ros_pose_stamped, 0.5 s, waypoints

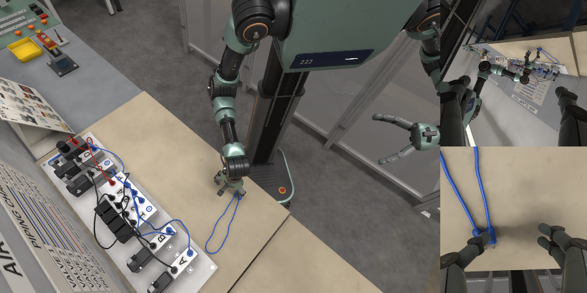R 307 -300 851, -9 -5 -99, -67 -73 10, 74, tips 0 -45 146, 12 45 147, -12 45 147. L 301 189 1130, -23 -91 -35, 93 -10 -36, 126, tips 0 75 145, 12 -74 147, -12 -74 147. Base. Camera 653 -400 1780, -50 8 -86, 12 99 2
right_pose: {position: {x: 0.3071, y: -0.3002, z: 0.8508}, orientation: {x: 0.930, y: -0.364, z: -0.033, w: 0.040}}
right_gripper: {position: 0.0737}
right_thumb: {thumb_x: 0.0000, thumb_y: -0.0454, thumb_z: 0.1455}
right_index: {index_x: 0.0115, index_y: 0.0454, index_z: 0.1465}
right_middle: {middle_x: -0.0115, middle_y: 0.0454, middle_z: 0.1466}
left_pose: {position: {x: 0.3011, y: 0.1885, z: 1.1303}, orientation: {x: 0.536, y: 0.621, z: -0.512, w: 0.255}}
left_gripper: {position: 0.1261}
left_thumb: {thumb_x: 0.0000, thumb_y: 0.0751, thumb_z: 0.1455}
left_index: {index_x: 0.0115, index_y: -0.0741, index_z: 0.1465}
left_middle: {middle_x: -0.0115, middle_y: -0.0741, middle_z: 0.1465}
base: {forward: 0.0000, left: 0.0000, turn_left: 0.000}

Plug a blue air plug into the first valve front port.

right_pose: {position: {x: 0.3013, y: -0.3054, z: 0.8407}, orientation: {x: 0.930, y: -0.363, z: -0.034, w: 0.041}}
right_gripper: {position: 0.0745}
right_thumb: {thumb_x: 0.0000, thumb_y: -0.0461, thumb_z: 0.1449}
right_index: {index_x: 0.0115, index_y: 0.0453, index_z: 0.1466}
right_middle: {middle_x: -0.0115, middle_y: 0.0453, middle_z: 0.1466}
left_pose: {position: {x: 0.3012, y: 0.1891, z: 1.1303}, orientation: {x: 0.535, y: 0.621, z: -0.513, w: 0.255}}
